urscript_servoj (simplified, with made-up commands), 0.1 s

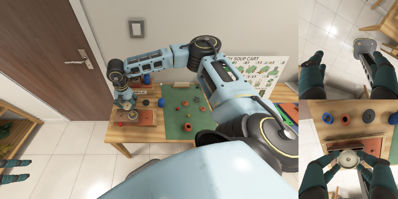R joints 98 30 -103 102 -86 80 15, 447 -73 142, 0 -1 -100, -56 -83 0, 38, tips 19 -27 131, 19 27 131, -19 28 131, -19 -27 131. L joints 141 99 -117 139 -76 110 -45, 292 331 258, 0 0 -100, 0 -100 0, 112, tips 19 66 131, 19 -66 131, -19 -66 131, -19 66 131. Torso joints 703. Base. Head -28 53. Camera 119 -34 593, 53 -29 -80, -47 -88 0
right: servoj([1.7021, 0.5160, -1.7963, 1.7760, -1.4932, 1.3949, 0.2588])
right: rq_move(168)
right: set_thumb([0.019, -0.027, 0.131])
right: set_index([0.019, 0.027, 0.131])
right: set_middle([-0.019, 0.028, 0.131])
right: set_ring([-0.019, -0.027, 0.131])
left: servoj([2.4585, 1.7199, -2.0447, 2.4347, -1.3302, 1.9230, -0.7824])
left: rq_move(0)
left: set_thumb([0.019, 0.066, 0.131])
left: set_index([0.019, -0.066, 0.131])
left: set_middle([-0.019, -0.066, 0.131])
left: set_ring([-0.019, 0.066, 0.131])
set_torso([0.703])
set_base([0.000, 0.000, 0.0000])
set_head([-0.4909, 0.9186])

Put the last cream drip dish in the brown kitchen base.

right: servoj([1.6575, 0.3608, -1.7915, 1.6904, -1.5151, 1.3693, 0.2522])
right: rq_move(202)
right: set_thumb([0.019, -0.023, 0.130])
right: set_index([0.019, 0.020, 0.129])
right: set_middle([-0.019, 0.019, 0.129])
right: set_ring([-0.019, -0.020, 0.129])
left: servoj([2.4587, 1.7206, -2.0446, 2.4347, -1.3294, 1.9225, -0.7825])
set_base([0.000, 0.000, 0.0001])
